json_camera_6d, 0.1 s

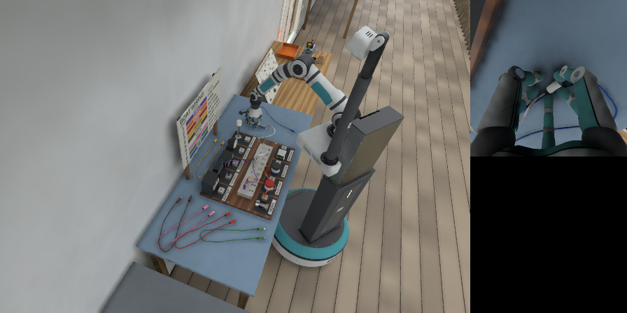R 125 -231 2036, -4 65 76, 58 -60 55, 36, tips 0 -27 147, 27 -8 147, 14 20 145, -16 22 147, -26 -8 147. Base. Camera 2196, 4 -65 -76
{"arm": {"position": [0.125, -0.231, 2.036], "rotation": [-0.812, -0.461, 0.357, 0.582, -0.601, 0.547], "gripper": 0.036, "thumb": [0.000, -0.027, 0.147], "index": [0.027, -0.008, 0.147], "middle": [0.014, 0.020, 0.145], "ring": [-0.016, 0.022, 0.147], "little": [-0.026, -0.008, 0.147]}, "base": [0.000, 0.000, 0.000]}

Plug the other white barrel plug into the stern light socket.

{"arm": {"position": [0.126, -0.231, 2.036], "rotation": [-0.813, -0.460, 0.358, 0.581, -0.601, 0.549], "gripper": 0.044, "thumb": [0.000, -0.026, 0.146], "index": [0.026, -0.008, 0.147], "middle": [0.024, 0.028, 0.149], "ring": [-0.016, 0.022, 0.147], "little": [-0.027, -0.009, 0.147]}, "base": [0.000, 0.000, 0.000]}
